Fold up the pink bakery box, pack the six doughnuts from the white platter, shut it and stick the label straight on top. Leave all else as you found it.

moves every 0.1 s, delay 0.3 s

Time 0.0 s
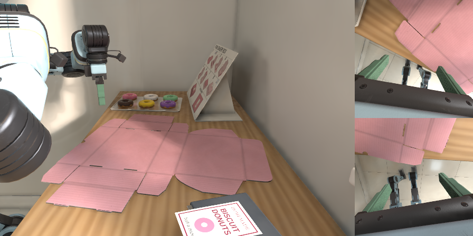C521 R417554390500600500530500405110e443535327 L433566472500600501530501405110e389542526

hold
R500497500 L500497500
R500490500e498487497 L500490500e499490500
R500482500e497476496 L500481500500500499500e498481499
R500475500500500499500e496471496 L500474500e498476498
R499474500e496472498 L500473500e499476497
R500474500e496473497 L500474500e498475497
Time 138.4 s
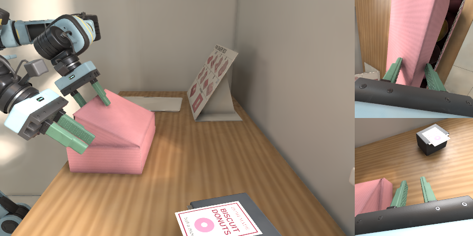C521 R460555360577564497495500400030e381512295 L444561431551586497414551504053e414505509

L500501500500500500500
hold
hold
hold
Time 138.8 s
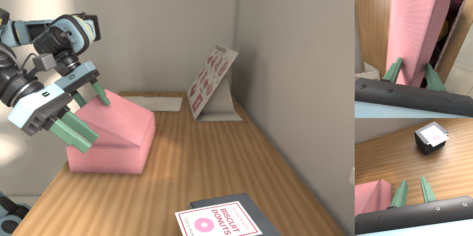C521 R461554359574567497496501400030e381511295 L444561431551586498414551504053e414505509

R500500499
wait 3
R506500494507503499500 L499507500500500495500
R512500488514506499500 L497513501500500491500
R513501485516507499500e486500491 L497516500500500489500
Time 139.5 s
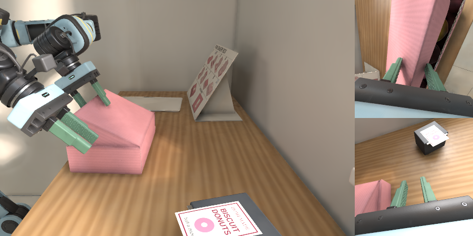C521 R461554359574567497496500400030e381511295 L444561431551586498414552504053e414505509

R513500485516507499500 L497514500500500492519
R514499487517507499500 L493511501500500502500
R514500487517507499500 L488508501500500513522
R513501486516507498500 L485516500501500520500
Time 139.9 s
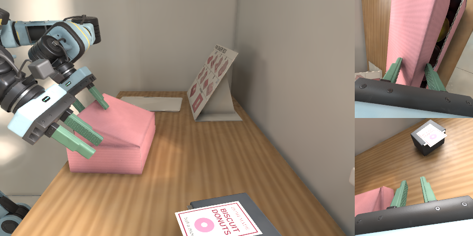C521 R465554354575566502489516402030e377512292 L443565431561579497421561504053e414508508

R513501486516507498500 L485525500501500521500
R513500487517507499500 L489530500501500517500e500513499
R513500486517507499500 L495530501500500512500
R514501486516507499500 L503517502499500507500
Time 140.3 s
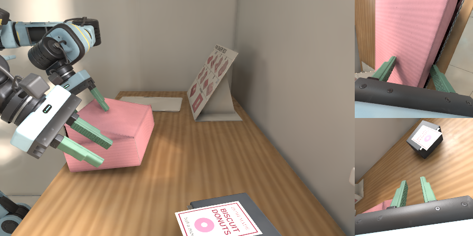C521 R471554348577562510479540411030e373513290 L439568431551586498414551504080e414510508

R515503486516507499500 L510503505497500505481
R516500486517507499500 L518492512494500508500
R514499486517507499500 L526482519491500512475
R513499487516507498500 L528475520489500514500
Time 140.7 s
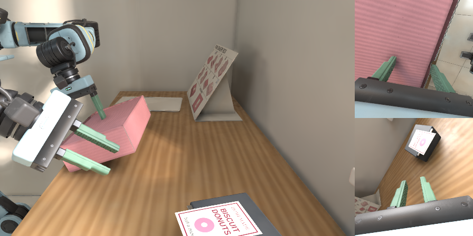C521 R475554342580557517472561426030e370515289 L436572431534594498406534505079e414511508

R513501486516507498500 L528474519489500514481
R515504484516507499500 L531478519488501513500
R516504484516507499503 L534485520487501511480
R518506483516507499500 L537496523486501507500e497509508
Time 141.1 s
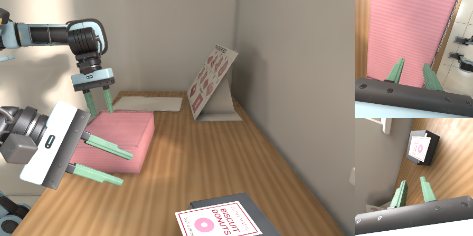C521 R482554336584551522467578447030e369516289 L445566438517598488401517502044e412511517

R519508482516507499503 L539504523486500503487e497512507
R519510482515507498500e509505505 L535508520488500501500e498515503
R517511484513506498500e510504505 L527508515490500500500e498513501
R511506490507503499500e507503504 L516504508
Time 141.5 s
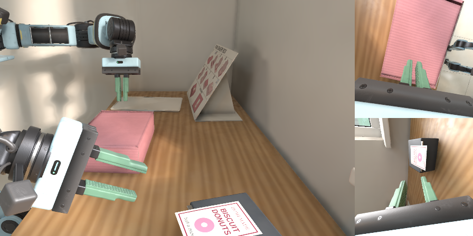C521 R489556329587543524464589471033e370519289 L459560446500595470400500501009e410514522

hold
R500499499500500500500 L500500500500500499500
L499500500
hold
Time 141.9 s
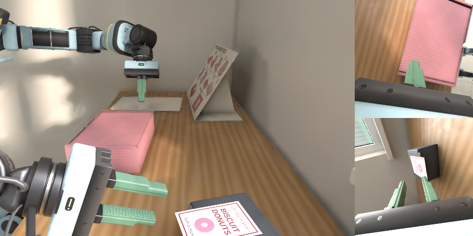C521 R495560323590537524464593490036e374521291 L471563453499590456400499501000e409518522

hold
hold
R502510501
R505521501
